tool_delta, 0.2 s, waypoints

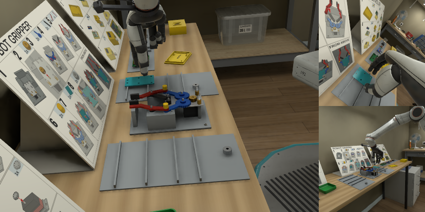R -82 385 921, 0 100 0, -15 0 99, 46, tips 21 32 177, 34 100 178, 9 99 178, -14 57 93, -30 55 84. Camera 1255, -4 50 87, 100 9 0

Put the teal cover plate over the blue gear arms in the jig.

R503510511500500510496t500504500i500498500m500499500r500500499l500500499
